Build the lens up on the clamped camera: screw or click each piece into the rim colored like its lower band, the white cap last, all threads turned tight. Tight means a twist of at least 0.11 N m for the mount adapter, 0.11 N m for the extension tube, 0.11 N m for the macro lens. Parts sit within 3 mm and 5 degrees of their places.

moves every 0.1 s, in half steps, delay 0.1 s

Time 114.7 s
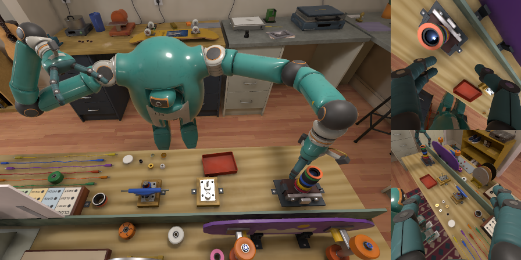C547 R405576376566553447443490418126t500425646i512574647m488574647e327608395 L575629332500600498427499431071t500545646i512457647m488457647e587588405

L376514499479488506500
L377512501471478513500
L378514502467470520500
L378514502468464527500
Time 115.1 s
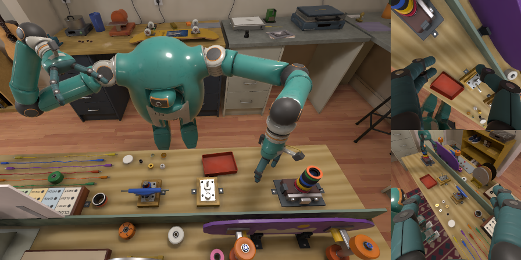C547 R405576376566553447443490418126t500425646i512574647m488574647e327608395 L547632332497598482435484426073t500546646i512456647m488456647e587591405

L377514501469464534500
L378514499476466539500
L378516499485468545500
L378514499494468544500
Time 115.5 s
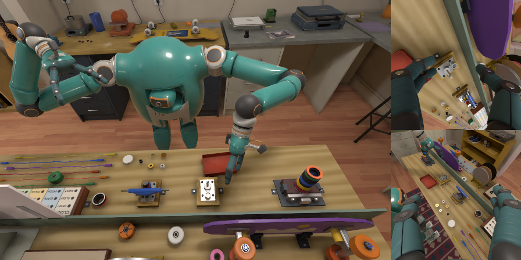C547 R405576376566553447443490418126t500425646i512574647m488574647e327608395 L520635332482589458462455419073t500546646i512456647m488456647e586598404

L380514498504470543500
L378512496512472539500e444546440
L377514498519472535500e431542436
L376512496523472533500e420540435
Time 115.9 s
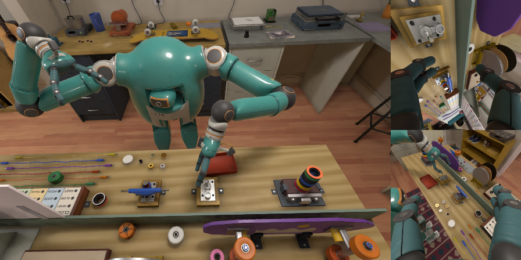C547 R405577376566553447443490418126t500425646i512574647m488574647e327608395 L493637331465581454497449414073t500546646i512456647m488456647e577609393

L376512496526472530500
L377514498528472526500
L377512498528472521500
L374512498526470516500
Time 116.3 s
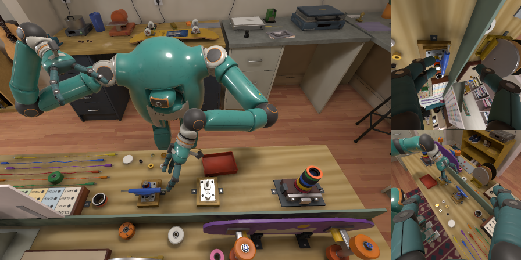C547 R405576376566553447443490418126t500425646i512574647m488574647e327608395 L466640331456581461525469408073t500546646i512456647m488456647e557618379

L376512499524470513500
L376512499521468511500
L376512499518466508500
L376518499514468506500
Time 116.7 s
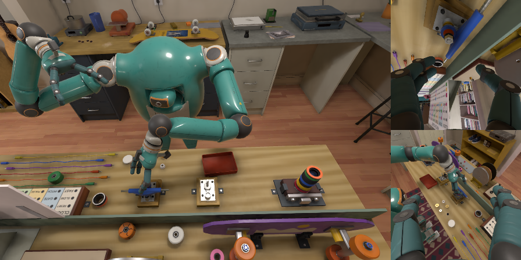C547 R405576376566553447443490418126t500425646i512574647m488574647e327608395 L438642330455583466548491413073t500546646i512456647m488456647e531620370

L378528499510474505500
L388546498506482503500
L397562498501490501500
L422570499500496500500
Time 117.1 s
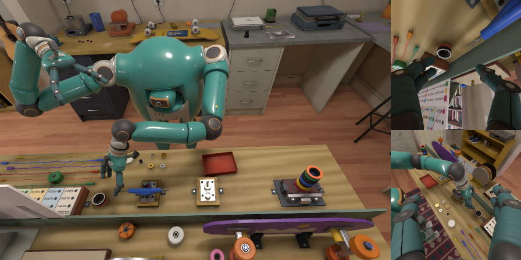C547 R405576376566553447443490418126t500425646i512574647m488574647e327608395 L412649330460585466565500424073t500546646i512456647m488456647e505620370

L449566498
L476544498
hold
L500502500
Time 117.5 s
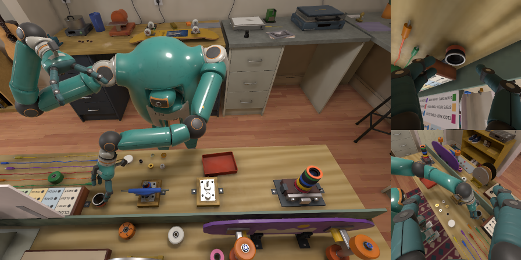C547 R405577376566553447443490418126t500425646i512574647m488574647e327608395 L399662330460585465566500425073t500546646i512456647m488456647e492623374

hold
L500502500t500499500i500502500m500502500
L496508496t500495500i500505500m500505500
L490520490
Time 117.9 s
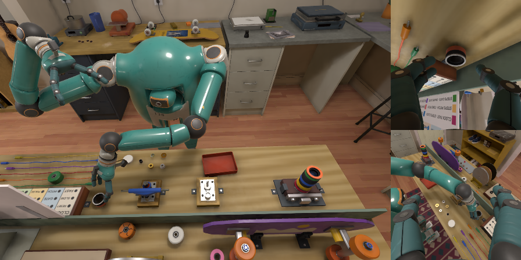C547 R405576376566553447443490418126t500425646i512574647m488574647e327608395 L399662330460585465566500425072t500545646i512456647m488456647e492623374

L483530485t500495500i500505500m500505500
L482534484t500495500i500505500m500505500
L485532487t500495500i500505500m500505500
L489526488t500495500i500505500m500505500
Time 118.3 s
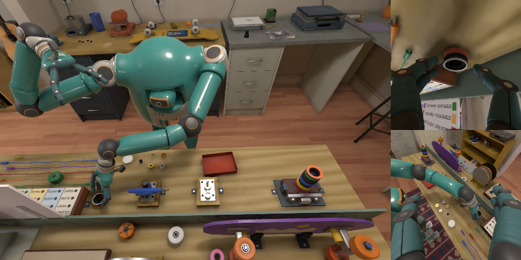C547 R405576376566553447443490418126t500425646i512574647m488574647e327608395 L395669326460585465566500425060t500539646i512462647m488462647e488624376

L495514494500498500500t500495500i500505500m500505500
L497504497t500495500i500505500m500505500
L500500500500498500500t500495500i500505500m500505500
L499500501500498500500t500495500i500505500m500505500
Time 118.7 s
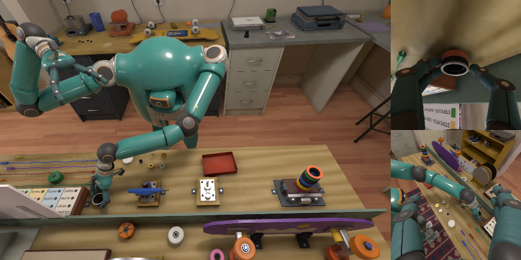C547 R405576376566553447443490418126t500425646i512574647m488574647e327608395 L394672325460585465567500425048t500533646i512468647m488468647e485624377

L500500500500496500500t500494500i500505500m500505500
Lt500499500i500501500m500505500
L500500500t500496499i500503499m500503499
Lt500491497i500507498m500506498
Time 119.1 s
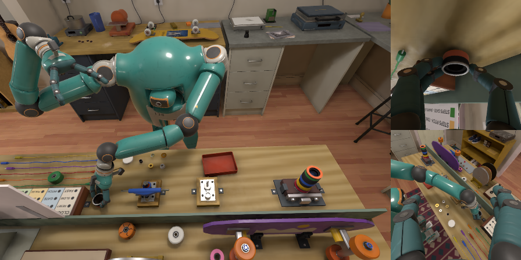C547 R405576376566553447443490418126t500425646i512574647m488574647e327608395 L394672325461585464568500427044t500531646i512470647m488471647e485624377

Lt500485496i500510498m500509498
Li500510498m500510498
Li500511498
L501496501
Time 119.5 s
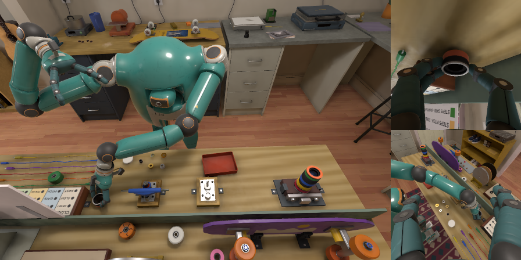C547 R405576376566553447443490418126t500425646i512574647m488574647e327608395 L394672325461585464568500427041t500529645i512470647m488472647e485624377

L503490503
L510476507
L518462516
L523452522
